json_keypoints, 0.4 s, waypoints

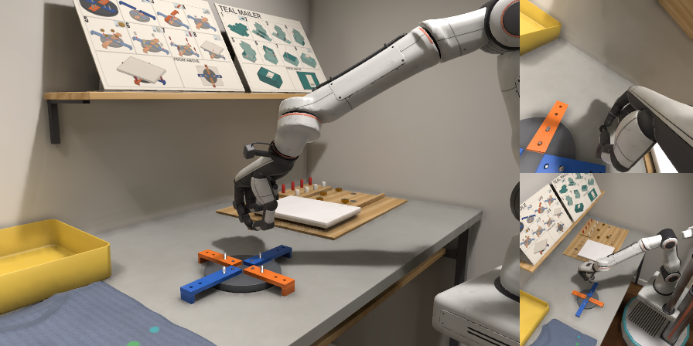R 522 381 57, 1 -1 -100, 100 0 1, 4, tips 24 48 155, 26 82 157, 9 63 92, -14 60 82, -31 59 75. Base. Camera -263 913 358, 81 -56 -18, -57 -82 0
{"arm": {"points": [521.4, 381.7, 176.8, 510.5, 380.6, 56.7, 534.0, 380.6, 56.9], "thumb": [24.5, 47.9, 154.9], "index": [26.1, 82.2, 157.1], "middle": [9.3, 63.2, 92.4], "ring": [-14.2, 60.0, 82.0], "little": [-31.1, 58.8, 74.7]}, "base": [0.0, 0.0, 0.000]}

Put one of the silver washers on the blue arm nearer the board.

{"arm": {"points": [442.4, 421.8, 175.5, 431.4, 421.4, 55.6, 451.8, 421.5, 55.5], "thumb": [25.3, 52.8, 152.8], "index": [26.9, 77.2, 154.4], "middle": [9.3, 63.2, 93.1], "ring": [-14.5, 59.7, 82.3], "little": [-30.7, 58.8, 74.7]}, "base": [-0.2, 0.4, 0.000]}
